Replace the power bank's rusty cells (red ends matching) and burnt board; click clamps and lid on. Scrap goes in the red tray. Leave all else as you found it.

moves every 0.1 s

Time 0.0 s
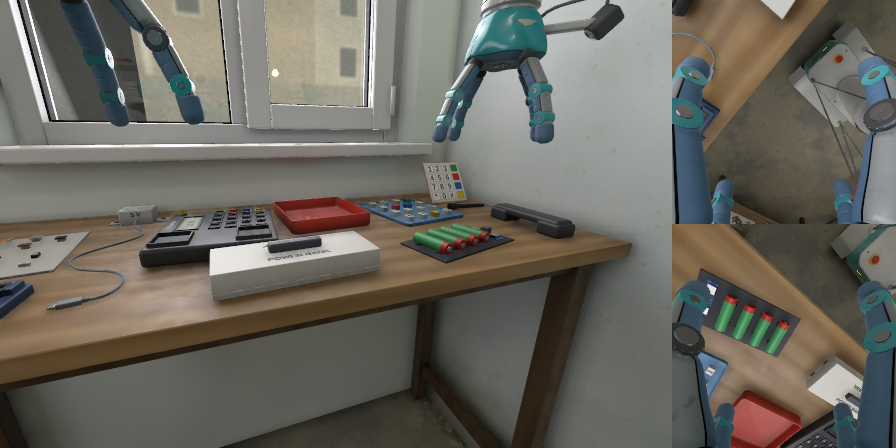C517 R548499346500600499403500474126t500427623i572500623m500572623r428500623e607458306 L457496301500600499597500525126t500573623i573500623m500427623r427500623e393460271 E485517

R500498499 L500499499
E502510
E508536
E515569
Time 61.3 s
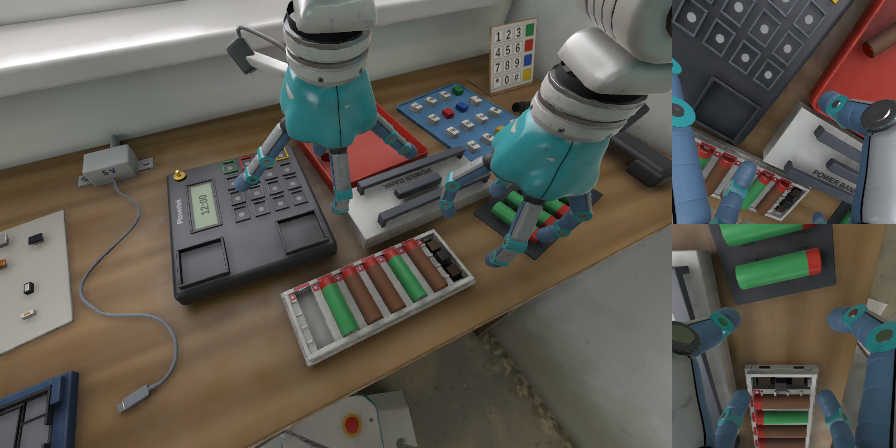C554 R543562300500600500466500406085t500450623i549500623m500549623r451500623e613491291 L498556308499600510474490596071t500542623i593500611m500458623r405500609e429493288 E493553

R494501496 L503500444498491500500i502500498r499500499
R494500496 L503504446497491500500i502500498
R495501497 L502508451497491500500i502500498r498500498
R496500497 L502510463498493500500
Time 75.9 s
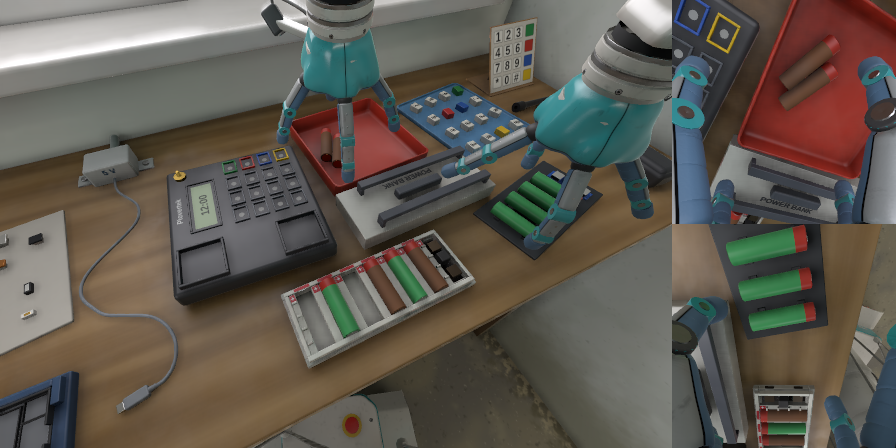C554 R554558305501600500467500406105t500441623i596500608m500559623r407500612e621484288 L502557332501599513486488598126t500573623i573500623m500427623r427500623e438489290 E493553

R483494490502482501500t500505500m500488500 L499497445497470497500t500495500i495500500m500504500r505500500
R477494487502476501500t500506500m500488500 L499499444496469497500t500488500i488500500m500512500r513500500
R474496485502472500500t500507500m500495500 L500499443496469497500t500488500i488500500
R472501485502470500500t500508500m500495500 L500500444496470498500t500490500i489500500m500510500r511500500
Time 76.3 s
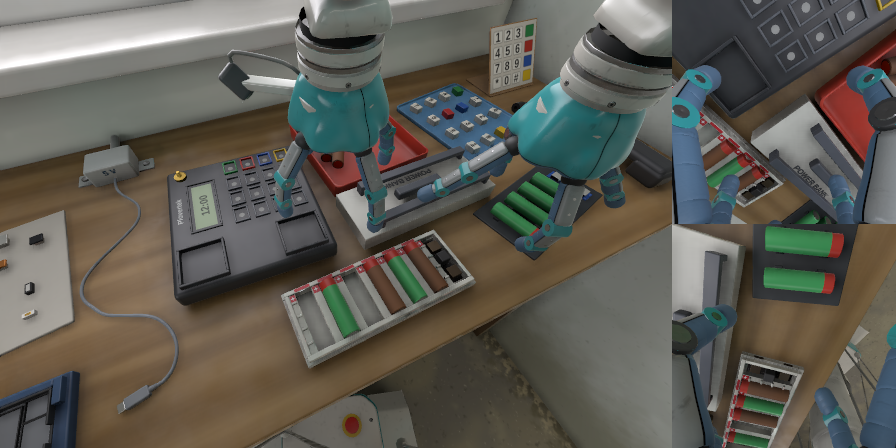C554 R544556300499600503500503400083t500449623i596500608m500545623r407500612e615486292 L501556306501600507440495580112t500562623i563500624m500437624r437500623e430498286 E493553

R473505485502471500500t500508500m500497500 L499502445496470498500t500494500i489500500m500510500r511500500
R478508487502475500500t500497500 L499510450496470499500t500495500i489500500m500511500r511500500
R483508490501480500500t500501500i496500503m500491499r499500499 L500517456496471499500t500496500i496500500r504500500
R491505495501488500500i500500501m500499500r497500497 L500519469497478500500t500495500i496500500m500504500r504500500
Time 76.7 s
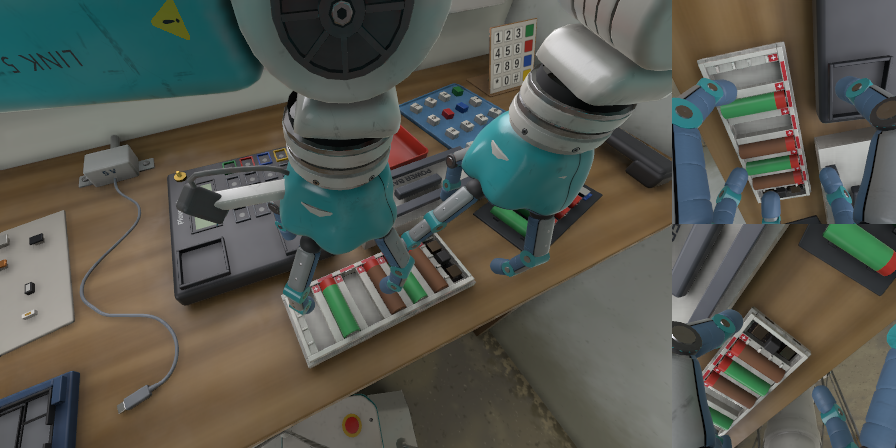C554 R535560295498600505537505407076t500452623i596500609m500542623r407500612e606489296 L500560285500600502412499547094t500555623i552500624m500448624r448500623e428509279 E493553

R496502498501495500500t500507499i499500501m500495499r498500498 L500516480498485500500t500501500
Rt500503500i502500498m500503500r496500496 L500509491499492500500t500500501i491500500m500507500r510500500
R500499499500500500500t500503500 L501502497t500497500i499500500m500501500r501500500
Lt500497500i498500500m500502500r502500500
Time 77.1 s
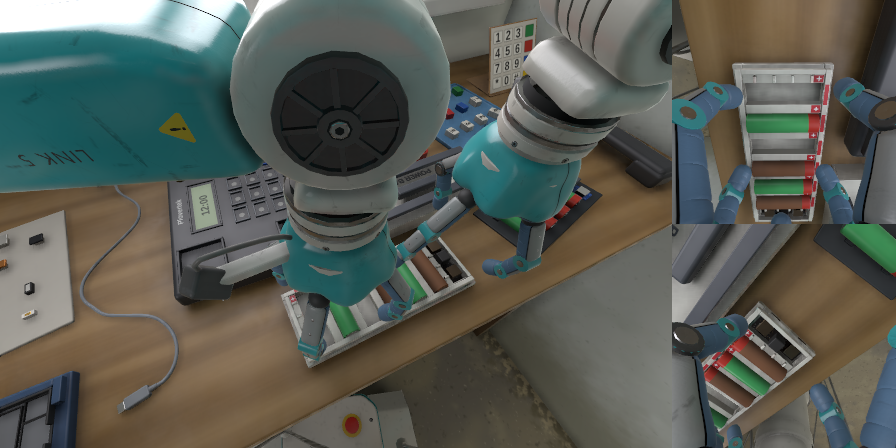C554 R534561295498600505542506409070t500457623i595500609m500540623r408500612e605489297 L500565279500600500406500534088t500554624i547500624m500452624r453500623e428514275 E493553

Lt500492499i494500499m500506499r505500499
R499499499 L500499499t500498500i502500500m500499500r498500500
R496500497 L500502499t500499500i503500500
R492502495 L500506499t500501500
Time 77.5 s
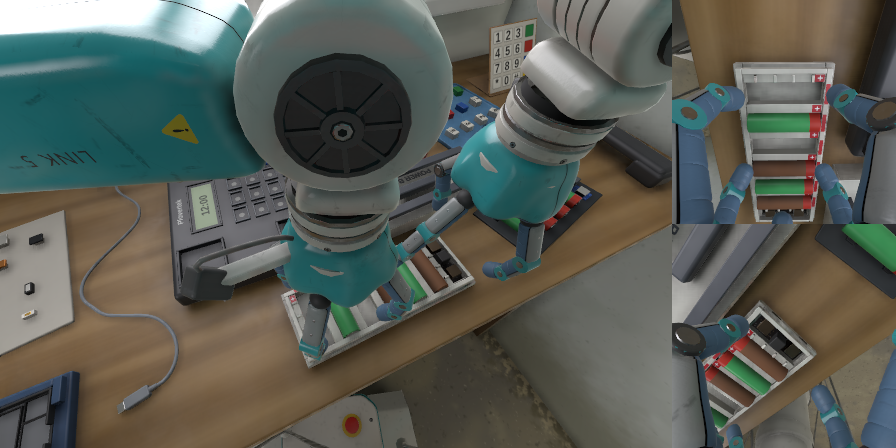C554 R533561294498600505541506409071t500458623i596500608m500542623r408500612e604490297 L500565279500600500406500535083t500549624i547500624m500453623r453500623e428514275 E493553

R487505492501499501500 L500508499
R484508490502499501500 L500509499
R486510490 L500509500
R489511493501500501500 L500509500
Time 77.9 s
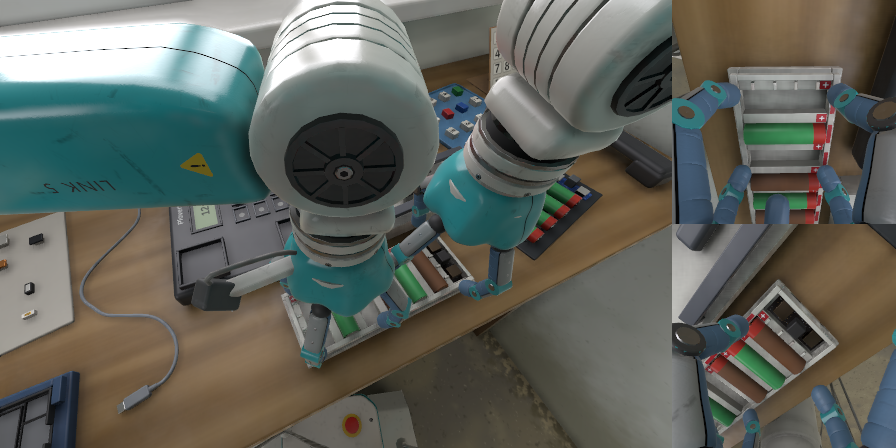C554 R527564291497600507542507410071t500458623i596500608m500542623r408500612e599495298 L500570279500600500406500535085t500549623i549500623m500451624r451500623e428516274 E493553

R494512497 L500507499
R499513499500500500500 L500508500m500498500
R501511500499500499500 L499509500
R501508499
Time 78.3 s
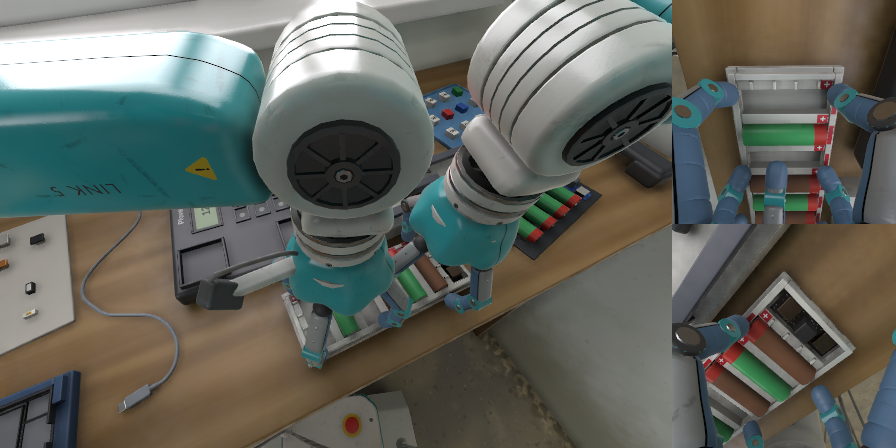C553 R525571288497600507543507410071t500458623i596500608m500542623r408500612e597499295 L501571277501600499406501534085t500549623i551500623m500452623r451500623e428517271 E493553

R501505500499500500500 Li499500501m500498500
Li498500501r499500500
R501500499499500499500 Lm500497501
Rt500500501m500496500
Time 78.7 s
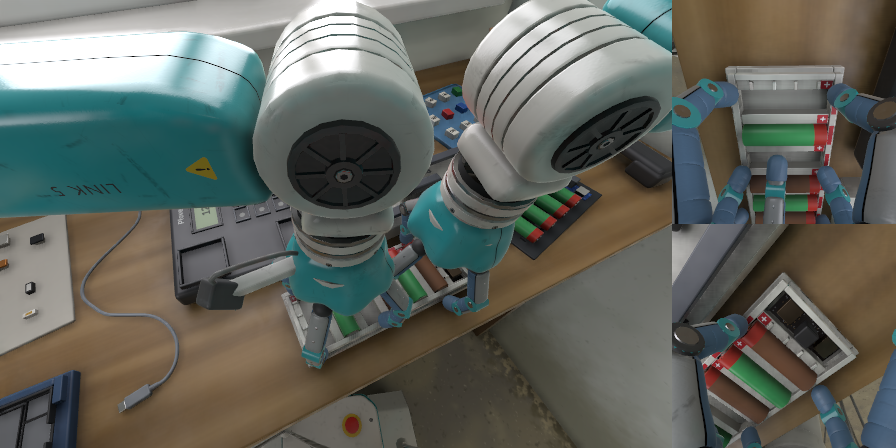C553 R525572288497600506543507410072t500457623i596500608m500542623r408500612e596500295 L501571277501600499406501534085t500549623i551500622m500451623r451500623e428517271 E493553

Rm500488500 Lt500501500m500497501r499500501
Rt500511499i500500501m500486498r497500497
R501501500499500500500t500526493i498500502m500469489r499500499
Rt500540483i496500504m500455473r501500501 Li497500502m500496501
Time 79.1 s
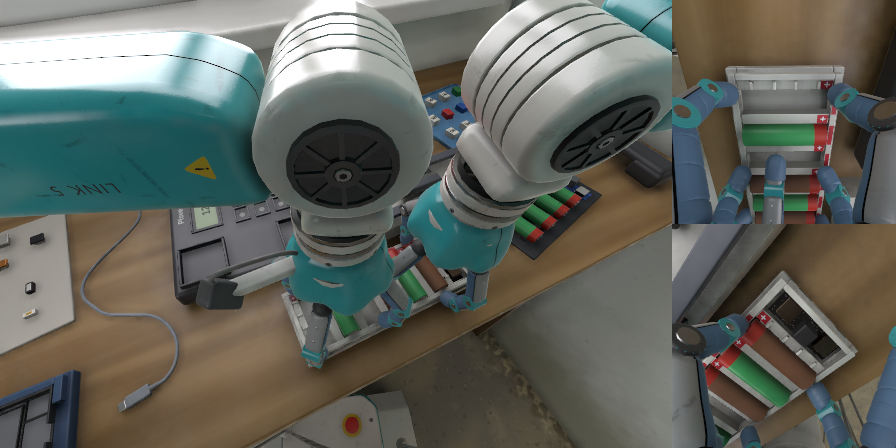C553 R525572288497600506543507410064t500458623i596500608m500535623r408500612e596500295 L501571277501600499406501534085t500550623i551500622m500451623r451500623e428517271 E493553

Rt500541480i495500504m500453469r503500503 Lr498500501
Rt500543479i495500504m500450466r504500503
Ri495500504r504500503
Ri495500504r504500503 Lm500495501
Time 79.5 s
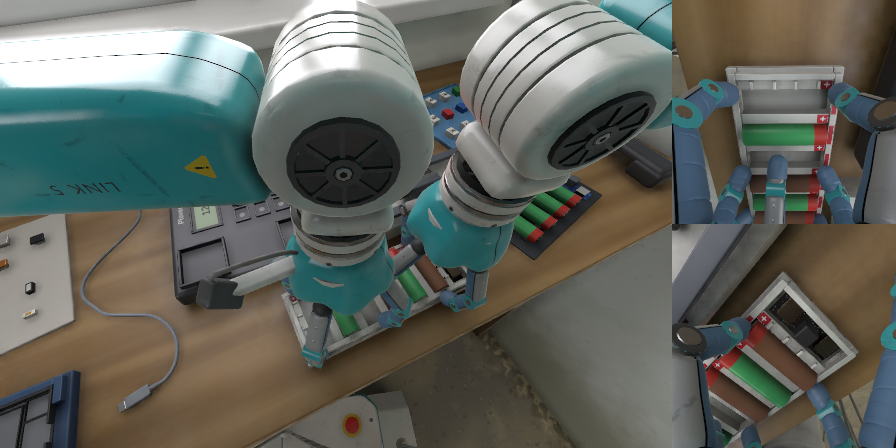C553 R526571290497600505542506410063t500460622i591500613m500536623r412500616e596498297 L501570280501600499406501535085t500550623i550500623m500452623r451500623e428516274 E493553

Ri494500504
Li496500502
Ri494500504m500450465 L499509499i496500501
Ri494500503 Lm500494500
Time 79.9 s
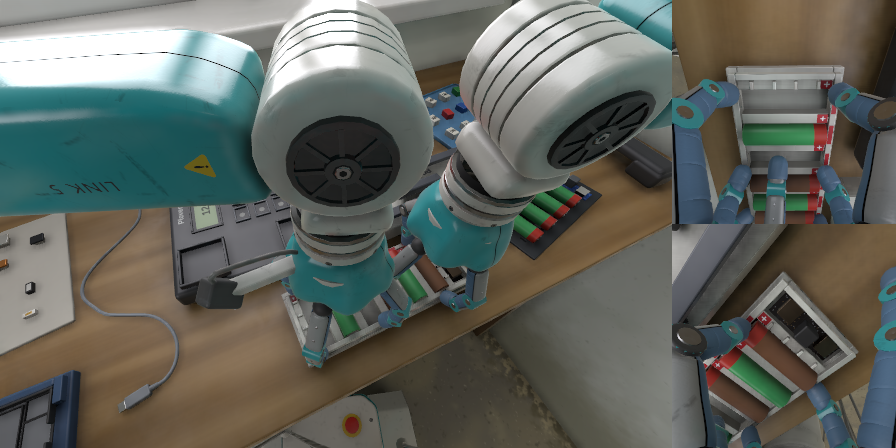C553 R526571290497600505542506410063t500460622i585500617m500536623r415500617e596498297 L501570280501600499406501535085t500550623i550500623m500452623r451500623e428516274 E493553

Lr497500501
R501500499502500501500
R501499499504500502500i496500502 Li496500501
R501499499504500502500 Lm500496500
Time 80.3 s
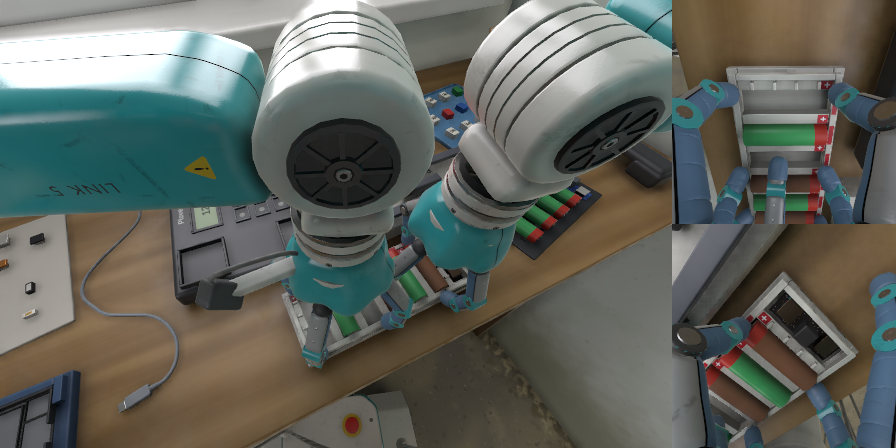C553 R526571290497600507542507410063t500460622i579500620m500536623r415500618e597499296 L501570280501600499406501535088t500550623i550500623m500449623r451500623e428516274 E493553

R501499499505500502500 Li496500501m500497500
R501499499506500503500i498500501 Lm500498500r497500500
R501498499506500503500i498500501 Lm500499500
R501499499505500502500t500542480
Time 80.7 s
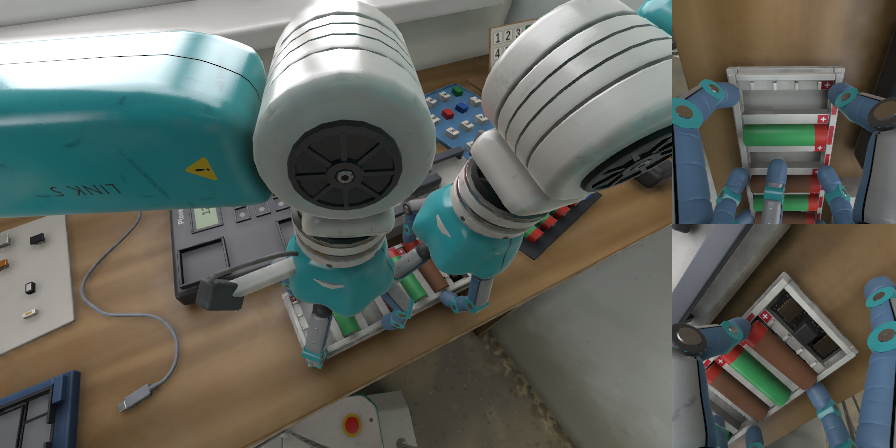C553 R526571288494599513542515411063t500460622i576500622m500536623r415500618e598500294 L501571277501600499406501534089t500550623i550500623m500447623r450500623e428517271 E493553

Lm500501500
Rt500541480
R500499500500500500500 L500499500500500500500
Lm500502501
